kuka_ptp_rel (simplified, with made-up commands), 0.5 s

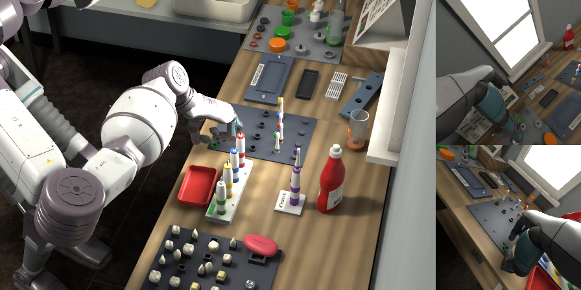R joints 109 20 -99 126 34 -75 73, 510 176 15, 0 -1 -100, 76 65 -1, 13, tips 24 34 133, 26 82 135, 9 54 93. L joints 20 66 56 113 77 -97 3, 513 652 318, 0 0 -100, -100 0 0, 119, tips 21 13 152, 30 -130 154, 6 -130 154. Torso joints 290. Camera 1278 -934 1269, -41 60 -68, 83 55 -2

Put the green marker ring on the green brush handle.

R: PTP_REL {A1 -0.43, A2 0.54, A3 -0.06, A4 -0.14, A5 -0.11, A6 1.29, A7 -0.49}
R: GRIP(13.2)
L: PTP_REL {A1 0.01, A2 0.06, A3 -0.05, A4 0.01, A5 0.00, A6 0.02, A7 0.06}
